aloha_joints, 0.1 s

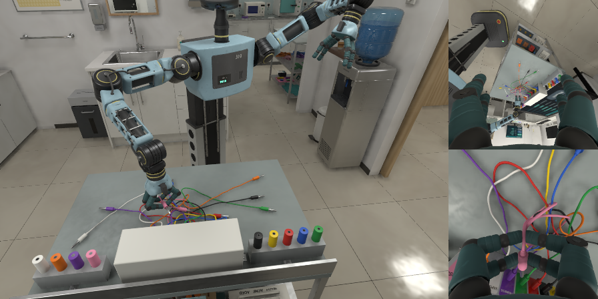R joints 26 93 -50 100 87 -64 -82, 378 -499 78, 3 -1 -100, -2 100 -1, 0, tips 19 -5 107, 19 6 108, -19 10 107, -19 -12 107. L joints 147 51 -124 87 -37 93 31, 452 226 466, -1 -41 -91, 100 -3 0, 112, tips 19 66 131, 19 -66 131, -19 -66 131, -19 66 131. Torso joints 787. Base. Camera 991 -684 734, -66 49 -57, 60 80 -1
[2.562, 0.897, -2.169, 1.511, -0.649, 1.630, 0.537, 1.00, 0.019, 0.066, 0.131, 0.019, -0.066, 0.131, -0.019, -0.066, 0.131, -0.019, 0.066, 0.131, 0.459, 1.618, -0.881, 1.748, 1.521, -1.115, -1.434, 0.00, 0.019, -0.005, 0.107, 0.019, 0.006, 0.108, -0.019, 0.010, 0.107, -0.019, -0.012, 0.107, 0.787, 0.000, 0.000, 0.000]

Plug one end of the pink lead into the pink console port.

[2.562, 0.897, -2.169, 1.510, -0.649, 1.630, 0.537, 1.00, 0.019, 0.066, 0.131, 0.019, -0.066, 0.131, -0.019, -0.066, 0.131, -0.019, 0.066, 0.131, 0.434, 1.655, -0.916, 1.607, 1.612, -1.035, -1.242, 0.00, 0.019, 0.010, 0.092, 0.019, -0.016, 0.083, -0.019, -0.012, 0.083, -0.019, 0.010, 0.083, 0.787, 0.000, 0.000, 0.000]
